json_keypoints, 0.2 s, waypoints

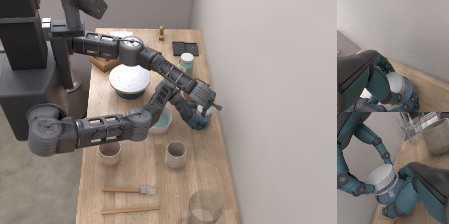R 665 -6 46, 89 -14 -44, -17 -99 -1, 65, tips 15 9 124, 21 88 125, 4 89 125, -12 91 122. L 667 -13 113, 0 3 -100, -58 -81 -2, 55, tips 14 -12 124, 20 -81 125, 4 -83 126, -13 -79 121. Base. Camera 252 -934 1249, 16 62 -77, 98 -17 7
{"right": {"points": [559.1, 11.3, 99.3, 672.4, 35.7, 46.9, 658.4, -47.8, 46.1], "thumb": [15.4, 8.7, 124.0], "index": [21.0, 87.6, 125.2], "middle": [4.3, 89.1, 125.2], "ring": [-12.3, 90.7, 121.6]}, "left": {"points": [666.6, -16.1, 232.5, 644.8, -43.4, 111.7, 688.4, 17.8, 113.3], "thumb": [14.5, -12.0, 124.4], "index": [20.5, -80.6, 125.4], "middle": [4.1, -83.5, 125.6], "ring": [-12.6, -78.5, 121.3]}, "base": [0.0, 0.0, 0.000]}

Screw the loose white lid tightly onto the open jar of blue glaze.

{"right": {"points": [558.6, 8.9, 97.4, 670.5, 26.8, 44.9, 659.4, -42.1, 44.0], "thumb": [17.6, 55.4, 111.0], "index": [20.0, 59.6, 121.3], "middle": [4.3, 72.7, 122.9], "ring": [-12.6, 83.3, 121.7]}, "left": {"points": [667.5, -14.1, 227.7, 648.7, -37.9, 107.8, 683.6, 11.0, 107.7], "thumb": [15.3, -47.0, 116.4], "index": [20.2, -62.9, 122.3], "middle": [4.1, -70.0, 123.3], "ring": [-11.7, -74.4, 120.4]}, "base": [-0.1, -0.6, 0.000]}
